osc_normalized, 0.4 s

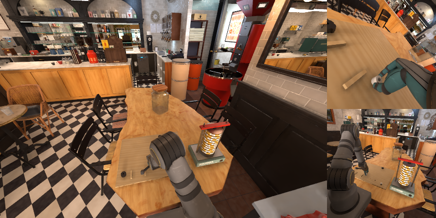R 468 146 26, 0 0 -100, 98 18 0, 6, tips 13 25 104, 14 51 105, 6 36 60. Base. Camera 27 142 788, 81 -17 -56, -20 -98 0

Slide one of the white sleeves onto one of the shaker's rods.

[0.029, -0.176, 0.424, -0.001, -0.002, -0.052, 1.00, -0.002, 0.008, -0.002, -0.002, -0.007, 0.002, 0.000, 0.001, -0.016, 0.000, 0.000, 0.000]
